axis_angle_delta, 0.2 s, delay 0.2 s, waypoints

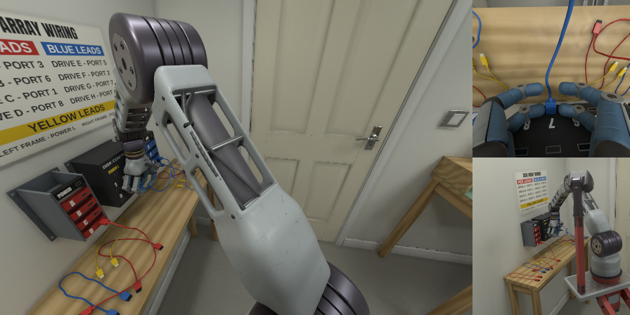R 903 83 966, 3 9 -100, -64 77 5, 20, tips 18 -18 131, 18 18 130, -18 18 130, -18 -18 131. Base. Camera 277 132 1414, 65 -56 -51, -65 -76 0

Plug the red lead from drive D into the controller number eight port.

position: -0.3 -0.2 1.0; rotation: -0.13 -0.09 0.99 0.5; gripper: 2.1; thumb: 0.0 0.0 0.0; index: 0.0 -0.1 0.1; middle: 0.0 0.0 0.0; ring: 0.0 0.0 0.0
base: 0.0 0.0 -0.1
